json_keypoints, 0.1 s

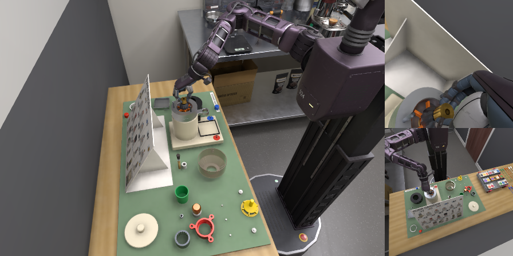R 517 -212 1039, -1 0 -100, 99 -10 -1, 16, tips 13 25 104, 21 52 105, 5 54 105, -8 33 49, -18 33 44. Base. Camera 595 539 1665, -10 -68 -73, -99 17 -2
{"arm": {"points": [517.5, -212.3, 1159.3, 499.1, -210.6, 1039.4, 534.6, -214.2, 1039.2], "thumb": [13.3, 24.6, 103.9], "index": [21.0, 52.1, 104.8], "middle": [4.9, 53.8, 105.1], "ring": [-8.2, 33.5, 49.4], "little": [-17.8, 33.4, 44.3]}, "base": [0.0, 0.0, 0.000]}

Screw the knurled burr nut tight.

{"arm": {"points": [517.3, -213.1, 1160.2, 508.9, -207.2, 1040.2, 526.4, -218.5, 1040.2], "thumb": [13.7, 43.7, 97.4], "index": [18.3, 42.1, 101.3], "middle": [4.6, 41.8, 100.0], "ring": [-8.2, 34.0, 48.4], "little": [-17.6, 33.8, 43.6]}, "base": [-0.2, 0.1, 0.000]}
